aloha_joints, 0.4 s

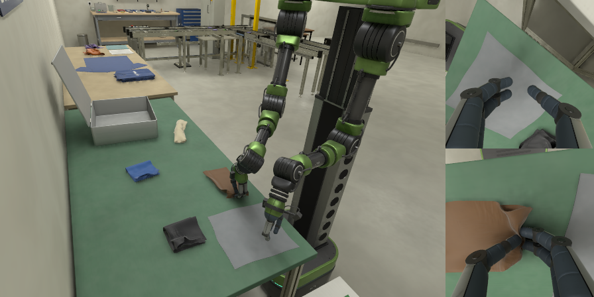R joints -41 22 56 -32 -106 -50, 460 29 14, 0 -3 -100, 0 100 -3, 0, tips 0 -6 140, 12 8 144, -12 9 143. L joints 12 0 99 -13 -60 -160, 514 333 92, 0 0 -100, 87 49 0, 24, tips 0 21 145, 12 -20 146, -12 -20 147. Torso joints 738. Base. Camera 1000 828 817, -42 -75 -51, -88 47 4
[0.203, -0.008, 1.724, -0.228, -1.054, -2.787, 0.19, 0.000, 0.021, 0.145, 0.012, -0.020, 0.146, -0.012, -0.020, 0.147, -0.713, 0.379, 0.978, -0.552, -1.843, -0.871, 0.00, 0.000, -0.006, 0.140, 0.012, 0.008, 0.144, -0.012, 0.009, 0.143, 0.738, 0.000, 0.000, 0.000]

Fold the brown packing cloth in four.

[0.202, -0.007, 1.723, -0.228, -1.054, -2.787, 0.19, 0.000, 0.021, 0.145, 0.012, -0.020, 0.146, -0.012, -0.020, 0.147, -0.705, 0.368, 0.989, -0.556, -1.842, -0.880, 0.00, 0.000, 0.004, 0.136, 0.012, -0.001, 0.140, -0.012, -0.001, 0.139, 0.738, 0.000, 0.000, 0.000]
